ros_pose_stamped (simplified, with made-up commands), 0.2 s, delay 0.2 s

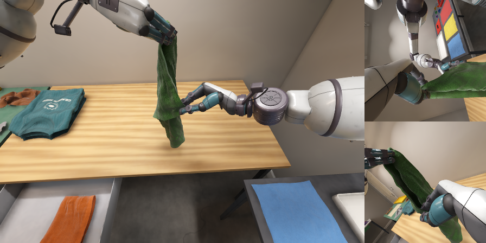R 523 -4 1153, -24 91 -35, 97 26 1, 0, tips 22 46 154, 31 64 155, 7 60 153. L 584 42 1353, 58 -61 -53, 70 71 -4, 0, tips 22 -49 153, 32 -63 155, 11 -64 156. Base. Head 0 49. Camera 158 0 1499, 66 0 -75, 0 -100 0
right_pose: {position: {x: 0.5228, y: -0.0040, z: 1.1533}, orientation: {x: -0.497, y: -0.654, z: -0.352, w: 0.448}}
right_gripper: {position: 0.0000}
right_thumb: {thumb_x: 0.0218, thumb_y: 0.0457, thumb_z: 0.1540}
right_index: {index_x: 0.0309, index_y: 0.0639, index_z: 0.1554}
right_middle: {middle_x: 0.0068, middle_y: 0.0600, middle_z: 0.1530}
left_pose: {position: {x: 0.5835, y: 0.0416, z: 1.3527}, orientation: {x: 0.324, y: 0.814, z: -0.201, w: 0.439}}
left_gripper: {position: 0.0000}
left_thumb: {thumb_x: 0.0223, thumb_y: -0.0488, thumb_z: 0.1534}
left_index: {index_x: 0.0315, index_y: -0.0635, index_z: 0.1548}
left_middle: {middle_x: 0.0114, middle_y: -0.0635, middle_z: 0.1561}
base: {forward: 0.0000, left: 0.0000, turn_left: 0.000}
head: {pan: 0.000, tilt: 0.851}

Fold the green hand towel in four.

right_pose: {position: {x: 0.5226, y: -0.0170, z: 1.1599}, orientation: {x: -0.458, y: -0.698, z: -0.305, w: 0.458}}
right_gripper: {position: 0.0003}
right_thumb: {thumb_x: 0.0269, thumb_y: 0.0862, thumb_z: 0.1350}
right_index: {index_x: 0.0276, index_y: 0.0352, index_z: 0.1416}
right_middle: {middle_x: 0.0069, middle_y: 0.0514, middle_z: 0.1477}
left_pose: {position: {x: 0.5834, y: 0.0474, z: 1.3495}, orientation: {x: 0.232, y: 0.870, z: -0.118, w: 0.418}}
left_thumb: {thumb_x: 0.0262, thumb_y: -0.0872, thumb_z: 0.1352}
left_index: {index_x: 0.0278, index_y: -0.0388, index_z: 0.1423}
left_middle: {middle_x: 0.0072, middle_y: -0.0481, middle_z: 0.1474}
base: {forward: -0.0001, left: 0.0001, turn_left: 0.000}
